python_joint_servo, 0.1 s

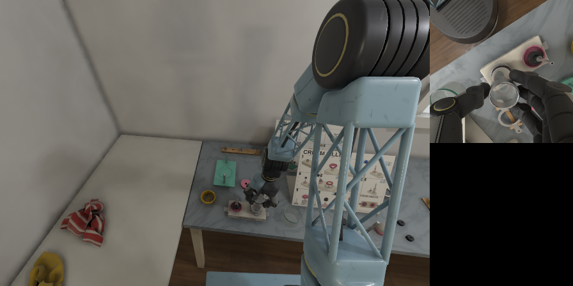R joints -1 26 0 137 7 17 -57, 499 19 948, 1 4 -100, 62 78 4, 44, tips 0 -31 176, 30 22 176, 0 36 179, -30 21 176. Torso joints 580. Base. Camera 23 206 1736, 73 2 -68, 3 -100 0
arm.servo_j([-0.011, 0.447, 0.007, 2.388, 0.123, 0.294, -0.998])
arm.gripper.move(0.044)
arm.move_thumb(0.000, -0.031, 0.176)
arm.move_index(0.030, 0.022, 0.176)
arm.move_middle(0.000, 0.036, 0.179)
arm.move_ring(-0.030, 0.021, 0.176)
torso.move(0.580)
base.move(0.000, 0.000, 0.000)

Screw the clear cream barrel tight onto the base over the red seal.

arm.servo_j([-0.154, 0.445, -0.135, 2.398, 0.277, 0.283, -0.633])
arm.gripper.move(0.029)
arm.move_thumb(0.000, -0.019, 0.173)
arm.move_index(0.030, 0.021, 0.176)
arm.move_middle(0.000, 0.016, 0.174)
